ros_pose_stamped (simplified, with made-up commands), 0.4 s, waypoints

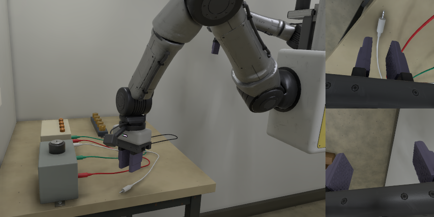R 504 59 357, 7 12 -99, 96 27 9, 94. L 85 596 75, -3 4 -100, 83 56 0, 25. Base. Camera -586 781 405, 90 -36 -24, -36 -93 5
right_pose: {position: {x: 0.5038, y: 0.0592, z: 0.3574}, orientation: {x: -0.600, y: -0.797, z: -0.066, w: 0.009}}
right_gripper: {position: 0.0940}
left_pose: {position: {x: 0.0853, y: 0.5958, z: 0.0746}, orientation: {x: -0.470, y: -0.883, z: -0.012, w: 0.023}}
left_gripper: {position: 0.0246}
base: {forward: 0.0000, left: 0.0000, turn_left: 0.000}

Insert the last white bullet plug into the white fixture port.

right_pose: {position: {x: 0.5039, y: 0.0592, z: 0.3575}, orientation: {x: -0.600, y: -0.797, z: -0.066, w: 0.009}}
left_pose: {position: {x: 0.0869, y: 0.5957, z: 0.0181}, orientation: {x: -0.470, y: -0.882, z: -0.012, w: 0.022}}
